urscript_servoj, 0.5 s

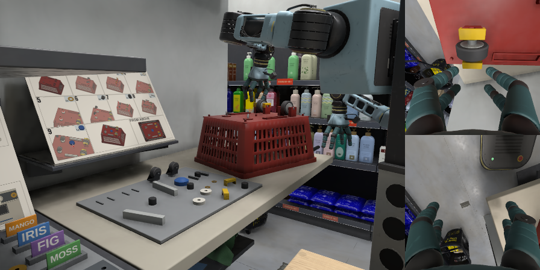R joints -12 15 7 126 18 -115 -87, 334 -302 46, 0 0 -100, 0 100 0, 112, tips 19 -66 131, 19 66 131, -19 66 131, -19 -66 131. L joints 101 9 -98 76 -91 79 160, 551 -17 247, 25 -2 -97, -5 100 -3, 46, tips 18 31 131, 19 -31 131, -19 -30 131, -19 30 131. Torso joints 741. Base. Camera -444 859 303, 84 -52 -17, -52 -85 0
servoj([-0.2043, 0.2599, 0.1250, 2.1968, 0.3078, -2.0004, -1.5123]) # right
rq_move(0) # right
set_thumb([0.019, -0.066, 0.131]) # right
set_index([0.019, 0.066, 0.131]) # right
set_middle([-0.019, 0.066, 0.131]) # right
set_ring([-0.019, -0.066, 0.131]) # right
servoj([1.7555, 0.1609, -1.7172, 1.3229, -1.5938, 1.3861, 2.7974]) # left
rq_move(150) # left
set_thumb([0.018, 0.031, 0.131]) # left
set_index([0.019, -0.031, 0.131]) # left
set_middle([-0.019, -0.030, 0.131]) # left
set_ring([-0.019, 0.030, 0.131]) # left
set_torso([0.741])
set_base([0.000, 0.000, 0.0000])

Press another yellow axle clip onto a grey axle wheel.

servoj([-0.2035, 0.2600, 0.1247, 2.1959, 0.3077, -2.0006, -1.5123]) # right
servoj([1.8225, 0.1520, -1.6635, 1.2864, -1.5409, 1.4661, 2.7623]) # left
rq_move(151) # left
set_index([0.019, -0.032, 0.131]) # left
set_middle([-0.019, -0.031, 0.131]) # left
set_ring([-0.019, 0.031, 0.131]) # left
set_base([0.000, 0.000, -0.0005])
